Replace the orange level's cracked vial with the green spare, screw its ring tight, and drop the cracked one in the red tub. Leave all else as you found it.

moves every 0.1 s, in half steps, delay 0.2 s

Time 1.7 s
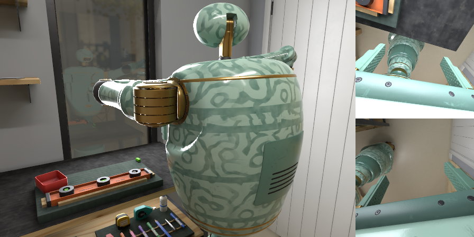C512 R635538540500600500581500559110e563499536 L502571495499600499582501558110e439517454

hold
hold
hold
hold
hold
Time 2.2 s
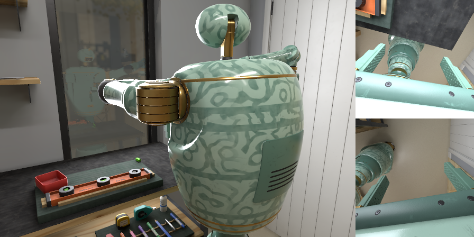C512 R637537540500600500582499557110e568499539 L504571498500600499582501557110e442517461

hold
hold
L491504495500504500460
L479510494500510500500
L460518488500518500500
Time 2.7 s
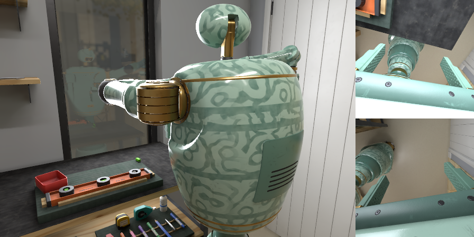C512 R638537540500600500582500557110e568499539 L504571498500600499583501556108e442517461

L445526481500526500500
L437530479500530500500
L434532478502532501500e455546449
L432532477502534501500e458548445
L432532477499534502500e464542445
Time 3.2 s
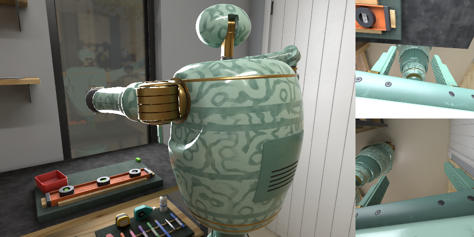C512 R638537540500600500582500557110e568499539 L492576495500600499592500540070e433524453

L431532479499532502500e469538445
L433532480500532500500e470538441
L434534478500532500500e474536440
L432532477499532502500e478532441
L435530478501532502500
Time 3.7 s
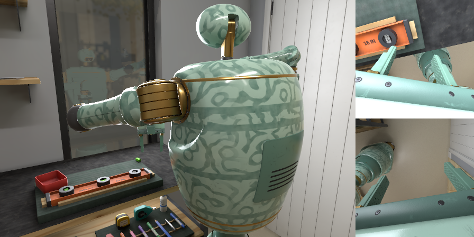C512 R638537540500600500582500557110e568499539 L472586488501600500600499506070e423536437

L441528480502528501500
L456520487500520500500
L473512492499514502500
L489506497
hold
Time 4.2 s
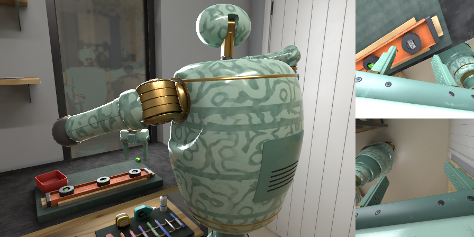C512 R638537540500600500582500557110e568499539 L457594484501600500598499481070e418543422

hold
L501498498
L501502498500502500497
L500512500500510500497
L499524502500518500500
L498534499500526500500
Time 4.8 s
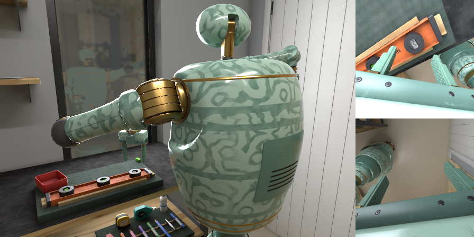C512 R638537540500600500582500557110e568499539 L456594483500600500598500479067e418544421

L498540499500532500500
L500538500500532500500
L500534500500526500500
L501528498500522500500
L501522498502518501500
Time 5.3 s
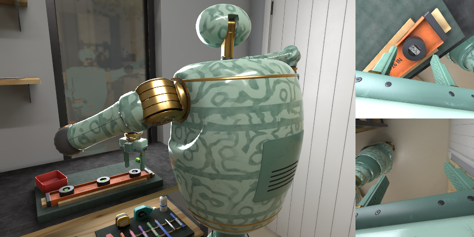C512 R638537540500600500582500557110e568499539 L456603483500600500589500455067e421550420

L500512500502510501500
hold
hold
L501498498500500500470
Le502506499
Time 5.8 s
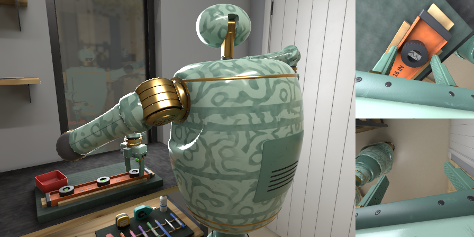C512 R638537540500600500582500557110e568499539 L456608483500600500583500444067e422554419

hold
hold
hold
hold
L500500500500474500500
L500500500500446500500
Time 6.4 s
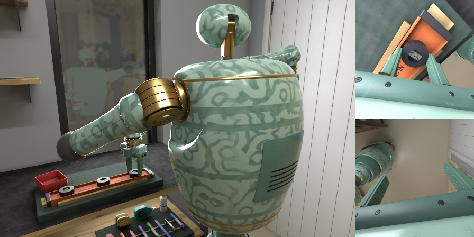C512 R638537540500600500582500557110e568499539 L456608483500600500583500444049e422554419

L500500500500420500500
L500500500500400500500
L500500500501392498500
L500500500501390498500e498494501
L500500500501392498500
